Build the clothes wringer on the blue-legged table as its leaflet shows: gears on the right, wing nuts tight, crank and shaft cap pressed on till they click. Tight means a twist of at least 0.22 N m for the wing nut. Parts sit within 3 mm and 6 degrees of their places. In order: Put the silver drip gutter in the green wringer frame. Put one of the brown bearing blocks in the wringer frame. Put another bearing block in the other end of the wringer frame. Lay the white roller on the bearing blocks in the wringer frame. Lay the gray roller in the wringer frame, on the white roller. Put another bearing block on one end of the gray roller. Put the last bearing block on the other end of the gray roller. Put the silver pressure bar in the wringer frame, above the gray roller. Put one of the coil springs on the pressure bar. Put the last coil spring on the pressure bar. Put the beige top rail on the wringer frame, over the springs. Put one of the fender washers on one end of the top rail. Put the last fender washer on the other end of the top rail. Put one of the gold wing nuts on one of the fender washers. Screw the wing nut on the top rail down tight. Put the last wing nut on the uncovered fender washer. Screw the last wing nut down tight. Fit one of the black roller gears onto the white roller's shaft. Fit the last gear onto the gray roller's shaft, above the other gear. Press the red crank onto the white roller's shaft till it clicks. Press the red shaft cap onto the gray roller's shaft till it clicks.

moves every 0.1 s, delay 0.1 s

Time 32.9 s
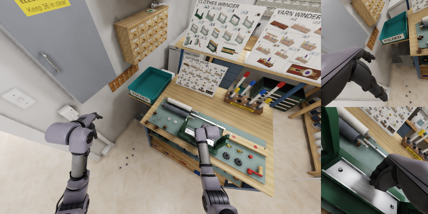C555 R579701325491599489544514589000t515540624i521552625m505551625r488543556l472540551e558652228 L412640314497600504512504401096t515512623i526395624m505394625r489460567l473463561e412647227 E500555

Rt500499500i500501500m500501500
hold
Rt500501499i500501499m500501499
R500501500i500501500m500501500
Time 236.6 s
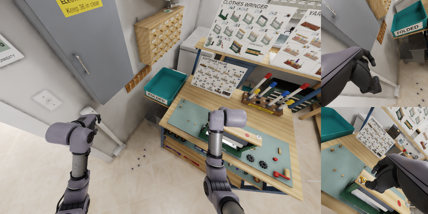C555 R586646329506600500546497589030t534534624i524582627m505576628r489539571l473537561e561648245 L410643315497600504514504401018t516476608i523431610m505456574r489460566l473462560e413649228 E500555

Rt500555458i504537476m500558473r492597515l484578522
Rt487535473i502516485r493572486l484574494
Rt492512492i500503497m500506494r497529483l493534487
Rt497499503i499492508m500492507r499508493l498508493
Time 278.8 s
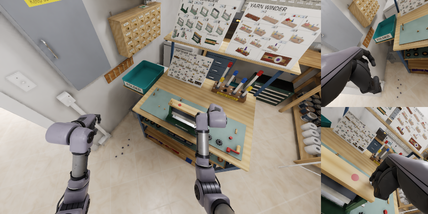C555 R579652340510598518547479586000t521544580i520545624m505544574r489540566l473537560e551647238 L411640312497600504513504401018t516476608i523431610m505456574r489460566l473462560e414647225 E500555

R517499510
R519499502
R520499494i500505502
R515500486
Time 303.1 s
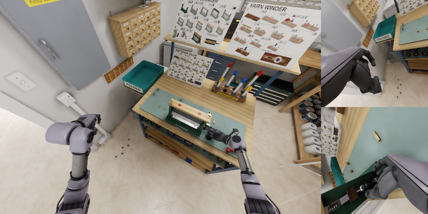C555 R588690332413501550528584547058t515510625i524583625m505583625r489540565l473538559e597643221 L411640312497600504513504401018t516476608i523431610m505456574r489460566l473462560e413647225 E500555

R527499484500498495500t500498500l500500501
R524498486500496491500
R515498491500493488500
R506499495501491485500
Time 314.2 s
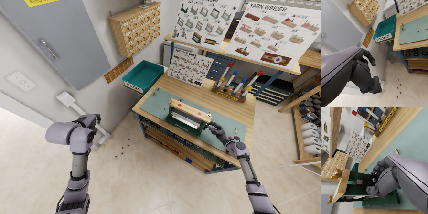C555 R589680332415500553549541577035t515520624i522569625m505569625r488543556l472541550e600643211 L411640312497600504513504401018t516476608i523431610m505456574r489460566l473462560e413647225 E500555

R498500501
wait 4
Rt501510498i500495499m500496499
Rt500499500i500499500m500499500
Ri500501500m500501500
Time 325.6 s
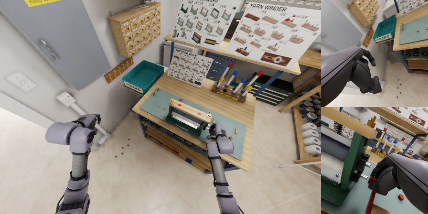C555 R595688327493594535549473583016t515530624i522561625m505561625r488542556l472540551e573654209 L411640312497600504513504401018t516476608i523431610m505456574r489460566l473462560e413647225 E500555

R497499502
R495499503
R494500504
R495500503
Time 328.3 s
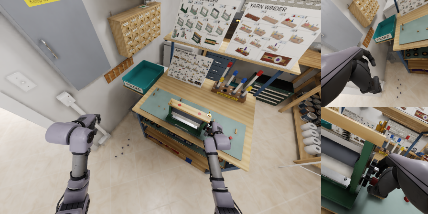C555 R590688330490594532549477584036t515521624i523572625m505571625r488541561l473538555e569654214 L411640312497600504513504401018t516476608i523431610m505456574r489460566l473462560e413647225 E500555

Rr500499504l500500503
R502500499501499503500t500501500r500499503
R506500497502499508500
R510500494504499513500r500500501
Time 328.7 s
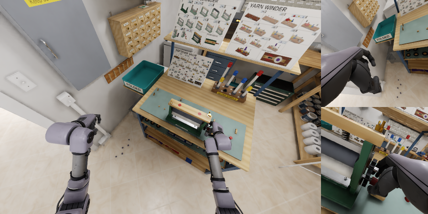C555 R590688330487594533549478584034t515522624i523571625m505571625r489540565l473538559e570654214 L411640312497600504513504401018t516476608i523431610m505456574r489460566l473462560e413647225 E500555

R513500493505498517500
R514501493506498519500
R515501493506498519500
R514502493505498519500
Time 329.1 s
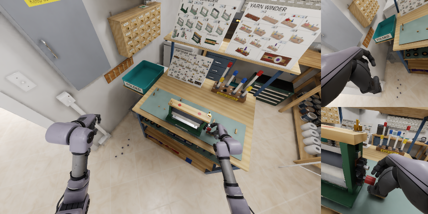C555 R594688327464585539552484584034t515523624i523571625m505571625r489540566l473538559e582652208 L411640312497600504513504401018t516476608i523431610m505456574r489460566l473462560e413647225 E500555

R513503493505497520500
R511503495506498519500t500503500i500497500m500496500
R508503496506498519500t500507500i499494500m500493500
R505504497506498519500t500509500i499491500m500490500
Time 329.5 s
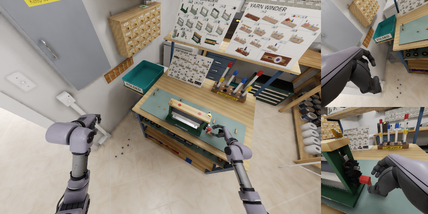C555 R598689325442569543553491585030t515524624i522569625m505569626r489540566l473538559e595647204 L411640312497600504513504401018t516476608i523431610m505456574r489460566l473462560e413647225 E500555

R505505498505498520500t500511500i499490500m500489500
R505504498505498518500t500504500i500495500m500494500
R504503499505498516500t500503500i500495500m500496500
R502502500503498511500t500502499i500498499m500498499
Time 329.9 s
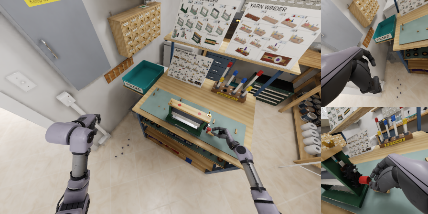C555 R600690324425547546552498586010t515534624i522560625m505558626r489540566l473538559e603642206 L411640312497600504513504401018t516476608i523431610m505456574r489460566l473462560e413647225 E500555

R501501500501499505500t501511497i500494498m500494497r500500498l500500499
Rt500502500i500499500m500500499r500500501l500500501
R500500499500500500500t501503499i500499500m500498499r500501500l500500499
Rt501511496i500494498m500494498r500501498l500500498
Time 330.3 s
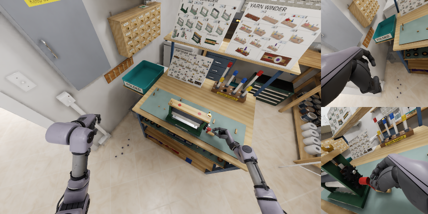C555 R600690324421541546551500586001t515539623i521556625m505555624r489540566l473538559e606640208 L411640312497600504513504401018t516476608i523431610m505456574r489460566l473462560e413647225 E500555

Rt500499501i500499500m500499501r500500501l500500501
Rt499498502i500499501m500499502r500499501l500500501
Rm500499502
Rt500502501i500497501
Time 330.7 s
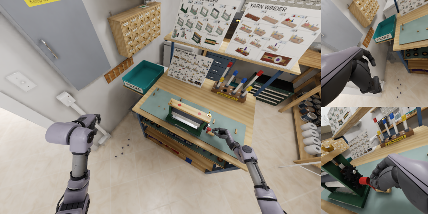C555 R600690324421541546551500586000t515540624i521554625m505552625r489540566l473538559e606640208 L411640312497600504513504401018t516476608i523431610m505456574r489460566l473462560e413647225 E500555

Rt501503499i500498499m500498499
R498500501t502519492i499490496m500490495r500500498l500500498
R496500503t505533482i499482491m500483490r500500497
R494500504t504526488i499486494m500488493r500500497l500500497
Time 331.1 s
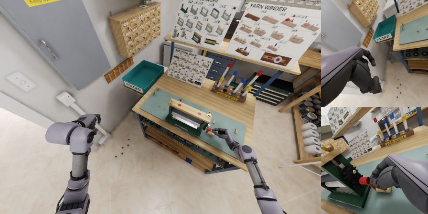C555 R599690324421541546551500586000t515544623i521552625m505548624r489540565l473538558e605640208 L411640312497600504513504401018t516476608i523431610m505456574r489460566l473462560e413647225 E500555

R495500503t502516493i499491496m500494496r500500497
R496500502t501506497i500495498m500498499r500500497l500500498
R495500502t500499500i500499500m500502501r500500497l500500498
R496500502r500500497l500500498
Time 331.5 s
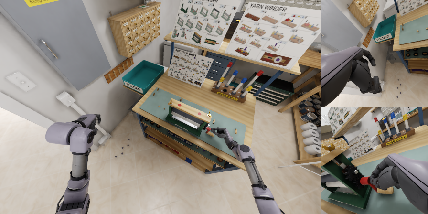C555 R598690326421541546551500586000t515544623i521552625m505548624r489540561l473538555e604641209 L411640312497600504513504401018t516476608i523431610m505456574r489460566l473462560e413647225 E500555

Rt500500499r500501498l500501498
Rt500501499r500502499l500501499
Rr500501501l500501500
Rl500500501
R496500502
R492500504r500500501l500500501
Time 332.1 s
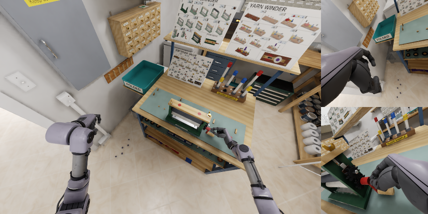C555 R597690326422541546551500586000t515542623i521552625m505549625r488541559l473539554e603641209 L411640312497600504513504401018t516476608i523431610m505456574r489460566l473462560e413647225 E500555

R489500506
R486500507i500501500m500499500
R484500507
hold
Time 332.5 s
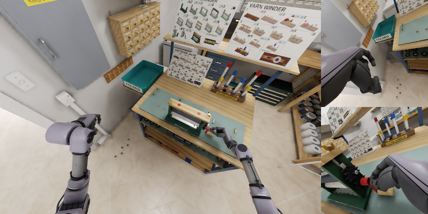C555 R597690327422542547552500586000t515541623i521550624m505549625r488541560l473539555e602642209 L412641311497600504513504401018t516476608i523431610m505456574r489460566l473462560e413647225 E500555

hold
hold
R490501503
R494501501
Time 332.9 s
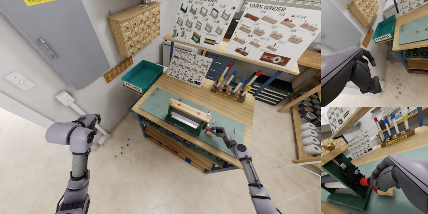C555 R597690327422542547552500586000t515541623i521550624m505549625r488541560l473539555e601642209 L412641311497600504513504401018t516476608i523431610m505456574r489460566l473462560e413647225 E500555

R499501498t500502499i500502501
R502500497i500502501
R503500497t500496500i501506501m500505500r500499502l500500501
Rt499486501i501515501m500515501r500499504l500499503
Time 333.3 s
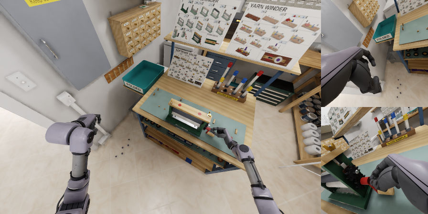C555 R597690326421541547551500586000t515541623i521552625m505549625r488541560l473539555e604641209 L411640312497600504513504401018t516476608i523431610m505456574r489460566l473462560e413647225 E500555

Rt499480501i502519501m500521501r500499505l500499504
Rt500484501m500517500l500499504
Ri501507500m500509500r500500502
hold
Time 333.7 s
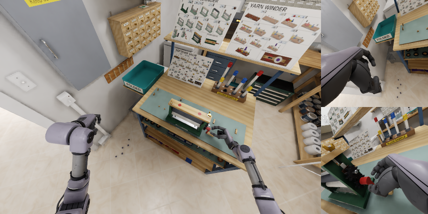C555 R598690325421541546551500586032t514523624i523571626m505569625r489540565l473538559e604641208 L411640312497600504513504401018t516476608i523431610m505456574r489460566l473462560e413647225 E500555

hold
R499500501t500501500
R495500503i500499499
R490499506t501501500
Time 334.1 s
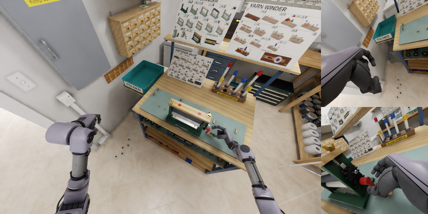C555 R598690325421541546551500586036t514521624i523573626m505572625r489540566l473537560e604641208 L411640312497600504513504401018t516476608i523431610m505456574r489460566l473462560e413647225 E500555

R488498507
R489498507
R493499504
hold
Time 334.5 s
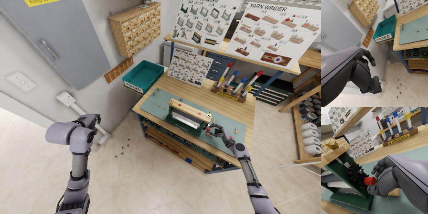C555 R593689328421541546551501586035t515521624i523572625m505572625r489540566l473537560e601643210 L411640312497600504513504401018t516476608i523431610m505456574r489460566l473462560e413647225 E500555

hold
Rt500501500i500499500m500498500
Rt500504500i500496500m500495500
Rt500504500m500495500
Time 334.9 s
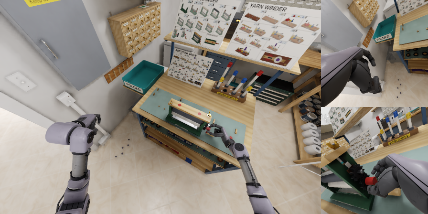C555 R593689328421541546551500586034t515522624i523571625m505570625r489540566l473537560e600643210 L411640312497600504513504401018t516476608i523431610m505456574r489460566l473462560e413647225 E500555

Rt500504500i500496500m500495500
Rt500504500i500496500m500495500
Ri500496500m500495500
Rt500504500i500496500m500495500
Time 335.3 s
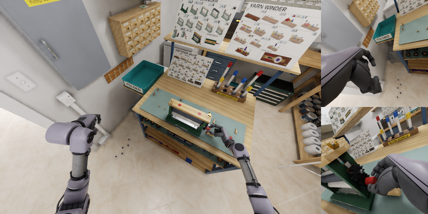C555 R593689328421541546551500586023t515527624i522566625m505564626r489540566l473537560e600643210 L411640312497600504513504401018t516476608i523431610m505456574r489460566l473462560e413647225 E500555

Rt500504500i500496500m500499499
Rt500499500i500496500m500500499
Ri500498500
Rt501516496i500494498m500491497r500500499l500500499
Rt503529490i499488495m500485494r500500497l500500497
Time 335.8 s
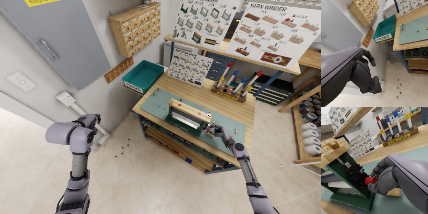C555 R593689328421541546551500586021t515527624i522562625m505563625r489540566l473537560e600643210 L411640312497600504513504401018t516476608i523431610m505456574r489460566l473462560e413647225 E500555

Rt502527490
R503500498t503529488i499487495m500485493r500500497l500500497
R506500496r500500497l500500498
R507500497t503530487i499486494m500483492l500500498
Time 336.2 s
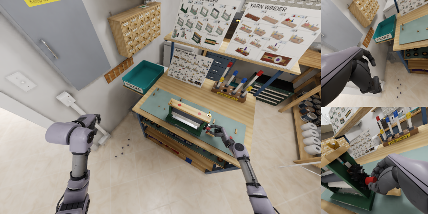C555 R593689328421541546551500586016t515531624i522561625m505562625r489540563l473537557e601643210 L411640312497600504513504401018t516476608i523431610m505456574r489460566l473462560e413647225 E500555

Rt504534485i499483494m500481491r500500497l500500498
Rt504537482i498481492m500479489l500501498
Rt505539480r500501497l500501498
Rl500501498
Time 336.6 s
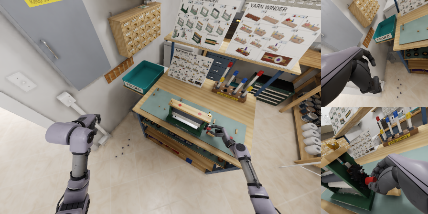C555 R594689328421540546551500586015t515531624i522561625m505561625r489540559l473538554e601643209 L411640312497600504513504401018t516476608i523431610m505456574r489460566l473462560e414647225 E500555

R502500499m500479488r500501498l500501498
R500501501t503530487i499485494m500484492
R500500501t501511497i500495499m500494498r500500501l500500501
R500500500t500499500i500501500m500501500
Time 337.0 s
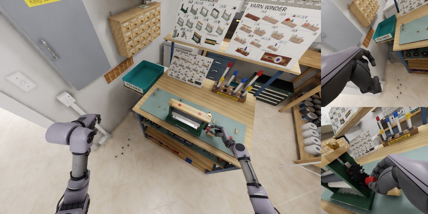C555 R593689328421541546551500586015t515531624i522561625m505561625r488541557l472539552e601643210 L411640312497600504513504401018t516476608i523431610m505456574r489460566l473462560e413647225 E500555

hold
Ri500501500m500501500
Rt500500499
Rt500498500i500503500m500503500
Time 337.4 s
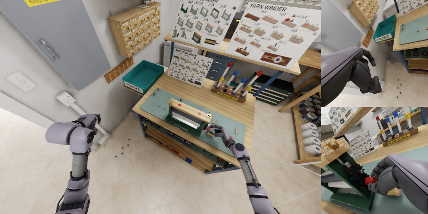C555 R593689328421541546551500586020t515528624i522563625m505563626r488541558l473539553e600643210 L411640312497600504513504401018t516476608i523431610m505456574r489460566l473462560e413647225 E500555

Rt500494500i501507500m500507499r500499502l500499502
Rt500493500i501510500m500509499r500499505l500499504
Rt500496500i501506500m500505500r500499506l500499505
Ri500502500r500500505
